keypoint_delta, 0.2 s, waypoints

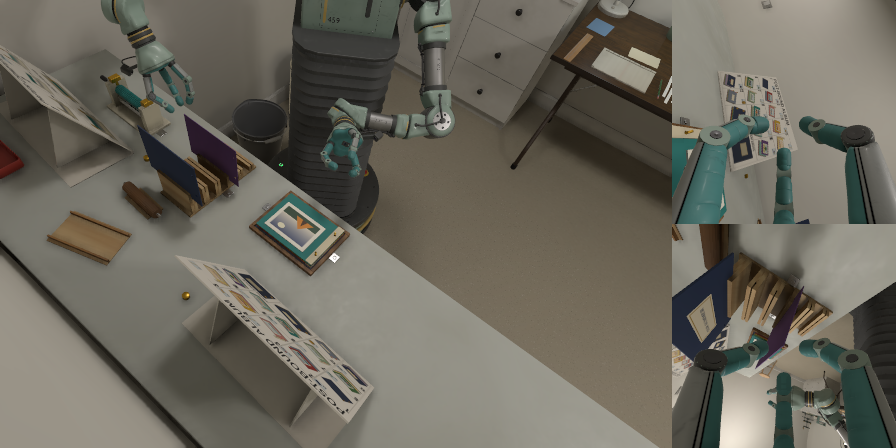R -314 770 871, 46 81 -37, 62 1 78, 40, tips 0 -28 147, 25 14 147, -25 14 146. L 120 773 709, -1 -19 -98, 33 -93 18, 39, tips 0 28 146, 24 -14 146, -24 -14 147. Base. Camera 968, 10 82 56, 99 -12 0

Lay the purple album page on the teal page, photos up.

R500500500t500500500i501501500m500500500 L443492528497464518482464502t500500500i500500500m500500500 B500500500
